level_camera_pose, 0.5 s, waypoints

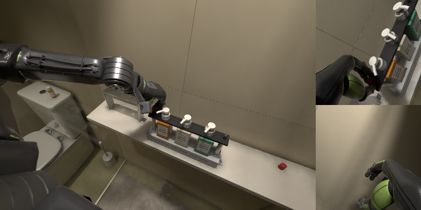R 325 -155 224, 7 96 26, 25 -26 93, 52, tips 15 13 124, 24 81 126, 6 80 125, -10 40 66, -21 39 59. L -17 372 367, -10 98 16, -84 0 -55, 10, tips 15 -34 124, 23 -60 124, 6 -56 124, -10 -43 56, -22 -42 51. Base. Head 25 44. Camera 536, 0 69 72, 100 0 0
R581461306507596526525474593052t500500500i500500500m500500500r500500500l500500500 L496593342490598516416500445010t500500500i500500500m500500500r500500500l500500500 B500500500 E500500

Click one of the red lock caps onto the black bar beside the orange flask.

Rl499500500 L496592342490598515416500445000t503486496i499507498m499503499l501501501 E499500
